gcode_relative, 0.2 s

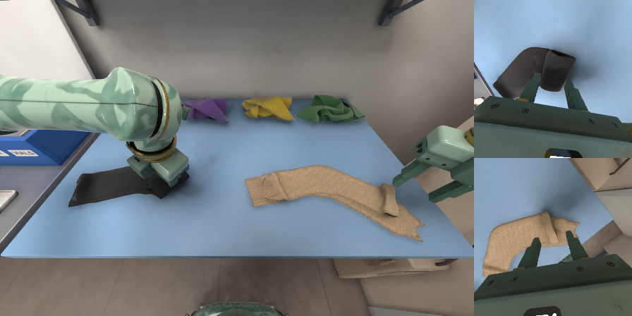R 398 -363 884, 1 0 -100, -58 -82 -1, 50. L 450 171 860, 19 27 -94, -53 -78 -33, 48. Base. Head 0 50. Camera 240 -1 1166, 64 0 -77, 0 -100 0

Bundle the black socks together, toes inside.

T2 G91 G1 X0.6 Y0.6 Z0.0 A-0.1 B0.0 C0.0 S50.7
